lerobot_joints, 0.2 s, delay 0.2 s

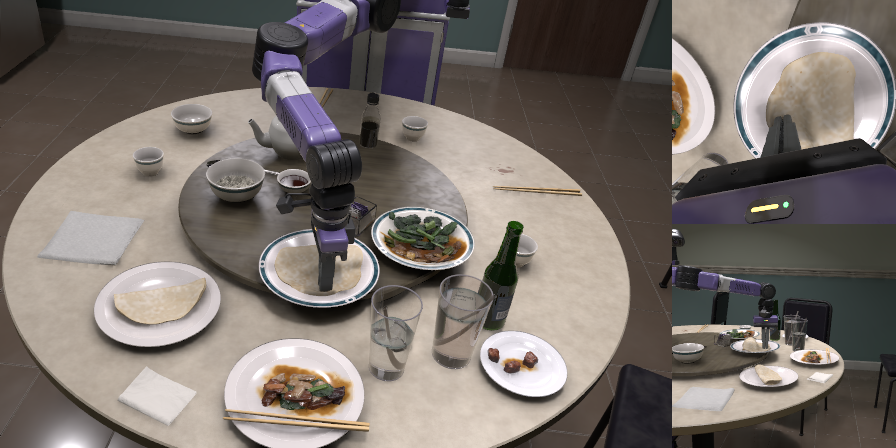R joints 30 89 -101 62 -85 80 105, 962 -14 19, -1 0 -100, -96 -28 0, 3. Torso joints 312. Camera 1874 44 822, -81 -4 -59, -10 99 6
{"j1.pos": 29.9, "j2.pos": 89.3, "j3.pos": -101.1, "j4.pos": 61.9, "j5.pos": -85.2, "j6.pos": 80.1, "j7.pos": 105.2, "grip.pos": 3, "t1.pos": 311.7}

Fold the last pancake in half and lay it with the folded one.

{"j1.pos": 28.7, "j2.pos": 89.0, "j3.pos": -101.0, "j4.pos": 59.8, "j5.pos": -85.2, "j6.pos": 80.0, "j7.pos": 104.2, "grip.pos": 6, "t1.pos": 311.5}
